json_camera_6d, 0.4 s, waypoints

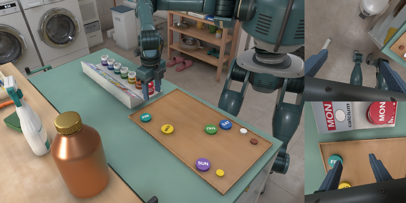R 0 -33 873, 4 78 62, 65 -50 58, 56. L 532 10 531, 5 78 62, -89 -25 38, 110. Base. Camera 596, -5 -78 -62
{"right": {"position": [0.000, -0.033, 0.873], "rotation": [-0.763, -0.381, 0.522, 0.645, -0.496, 0.581], "gripper": 0.056}, "left": {"position": [0.532, 0.010, 0.531], "rotation": [-0.452, 0.569, -0.687, -0.891, -0.246, 0.382], "gripper": 0.110}, "base": [0.000, 0.000, 0.000]}

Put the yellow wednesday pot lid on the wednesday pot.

{"right": {"position": [0.048, 0.065, 0.798], "rotation": [-0.331, -0.570, 0.752, 0.942, -0.239, 0.233], "gripper": 0.056}, "left": {"position": [0.532, 0.010, 0.531], "rotation": [-0.452, 0.569, -0.687, -0.891, -0.247, 0.381], "gripper": 0.110}, "base": [0.000, 0.000, 0.000]}
